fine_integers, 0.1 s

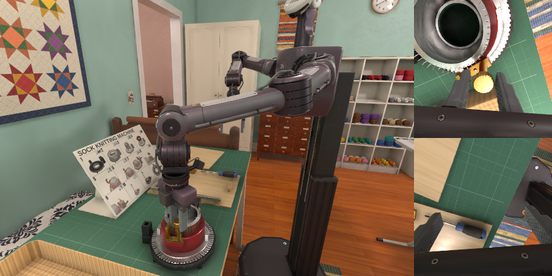R 324 -180 217, 0 1 -100, -98 -17 0, 110. L 518 515 157, 0 -1 -100, -73 69 0, 33. Base. Camera 422 987 560, 4 -95 -32, -100 -4 0
32388,-18022,21714,-24050,20160,59,11000,51844,51492,15745,12411,-28812,65,3287,0,0,0

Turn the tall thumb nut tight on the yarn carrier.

32391,-18026,21710,-24054,20158,60,11000,51846,51488,15746,12394,-28819,62,0,6,3,-2
